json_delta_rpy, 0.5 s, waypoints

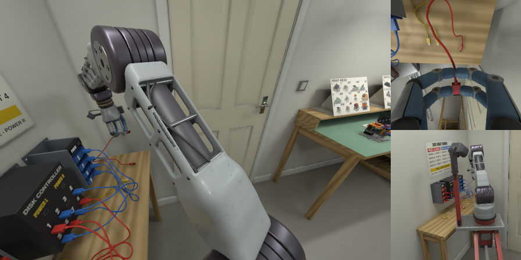R 939 34 1052, -5 -14 -99, 93 -37 1, 0, tips 19 -7 131, 18 5 131, -18 14 130, -18 -13 130. Base. Camera 277 132 1414, 65 -56 -51, -65 -76 0

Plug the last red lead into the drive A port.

{"arm": {"position": {"x": -21.0, "y": -43.6, "z": 121.7}, "rotation": {"roll": -6.6, "pitch": 2.9, "yaw": 22.4}, "thumb": {"thumb_x": -0.1, "thumb_y": 17.0, "thumb_z": -13.5}, "index": {"index_x": 0.0, "index_y": -26.3, "index_z": -21.6}, "middle": {"middle_x": 0.0, "middle_y": -25.4, "middle_z": -17.7}, "ring": {"ring_x": 0.0, "ring_y": 25.6, "ring_z": -18.5}}, "base": {"forward": 0.1, "left": 0.1, "turn_left": 0.0}}
